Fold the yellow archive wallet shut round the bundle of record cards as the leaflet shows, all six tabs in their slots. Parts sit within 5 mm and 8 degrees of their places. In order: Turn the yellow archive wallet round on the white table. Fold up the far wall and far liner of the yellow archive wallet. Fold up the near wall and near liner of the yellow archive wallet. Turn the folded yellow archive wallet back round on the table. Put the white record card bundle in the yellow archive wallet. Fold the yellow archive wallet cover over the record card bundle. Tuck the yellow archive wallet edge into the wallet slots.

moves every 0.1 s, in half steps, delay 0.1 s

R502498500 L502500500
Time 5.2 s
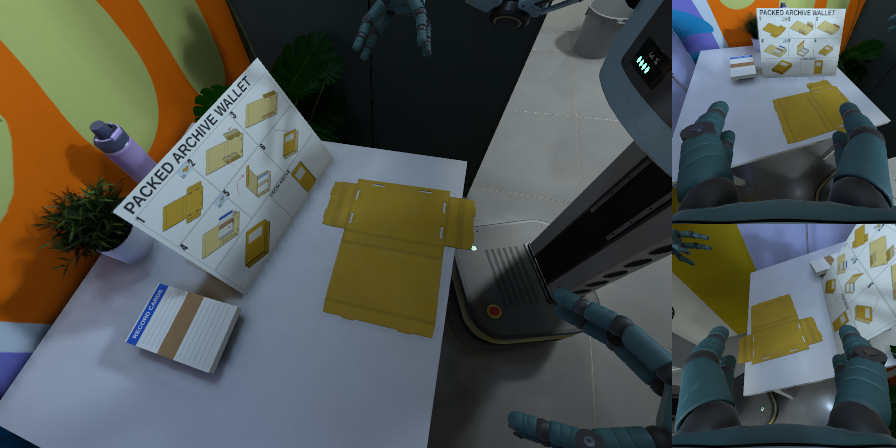C560 R514594399473548417412522542112t519434631i519566631m481566631r481434631e592611453 L540592257426544550555499583112t519566631i519434631m481434631r481566631e626626250

B500504497
B500513488
B500526477
B501539466
B501549457
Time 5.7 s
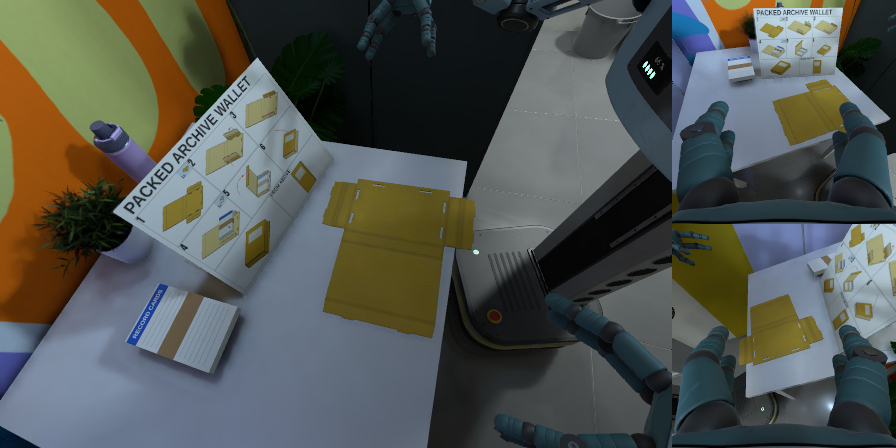C560 R517594398469548418414523546112t519434631i519566631m481566631r481434631e596610448 L536592255428545553559499581112t519566631i519434631m481434631r481566631e623626245

B502556451
B502560447
B503561445
B503559447
B502555451
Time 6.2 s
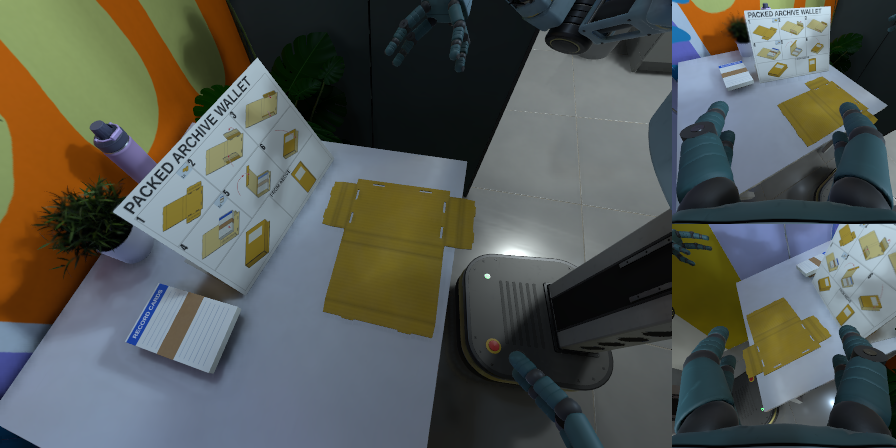C560 R529594386453548426425522562112t519434631i519566631m481566631r481434631e616610423 L520592242440545566574499568112t519566631i519434631m481434631r481566631e604626218

B501548458
B501538466
B501526477
B500513488
hold
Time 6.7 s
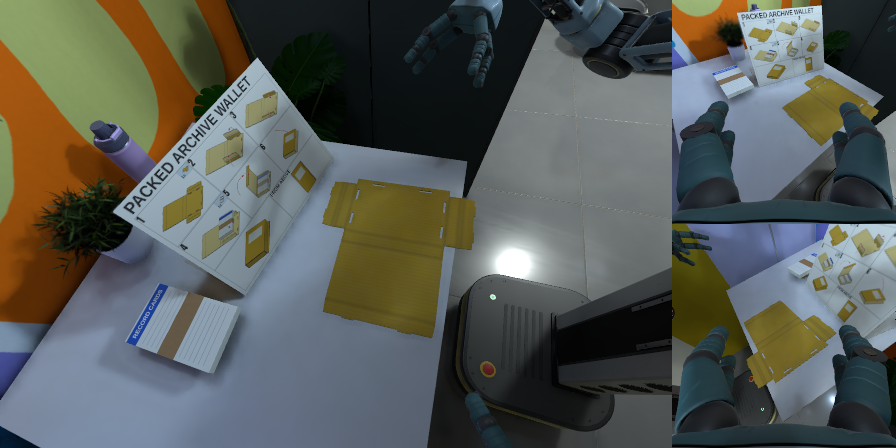C560 R535594378444548433433522571112t519434631i519566631m481566631r481434631e628611401 L508592236449544574582498557112t519566631i519434631m481434631r481566631e585626200

hold
R504500501
hold
hold
hold
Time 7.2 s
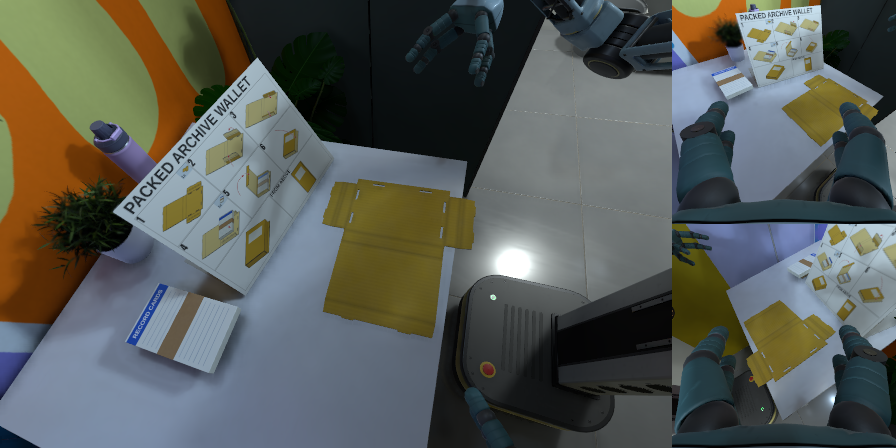C560 R536594379444548433433522571112t519434631i519566631m481566631r481434631e628611400 L508592237449545574582499557112t519566631i519434631m481434631r481566631e585626199

hold
hold
L502498502
L503496510504504497500
L508488523511508494500e495496493
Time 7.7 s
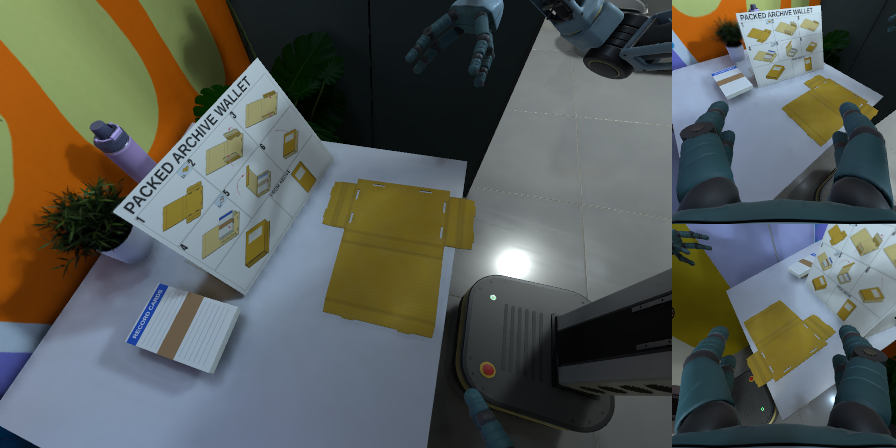C560 R536594379444548433433522571112t519434631i519566631m481566631r481434631e628611400 L508592237449545574582499557112t519566631i519434631m481434631r481566631e585626199

L512480541521516491500e494492487
L521470558530522483500e491486481
L529462570539530476500e487482478
L539454581547536465500e484478472
L547444586555542449500e481474468
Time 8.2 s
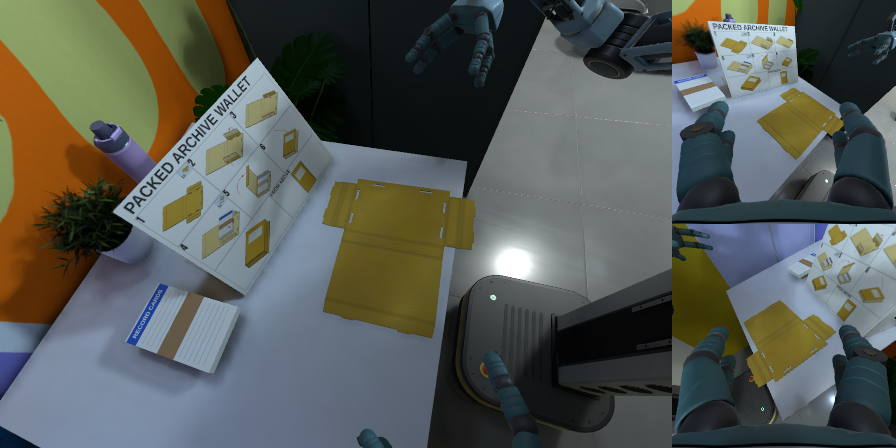C560 R536594379444548433434522571112t519434631i519566631m481566631r481434631e628610400 L512587248465535587588480543112t519566631i519434631m481434631r481566631e583624197

L555436585561546434500e479470465
L558428576564548416500e478464463
L550422563563548397500e476460461
L534418550562548375500e474454459
L505418534559548358500e474450459
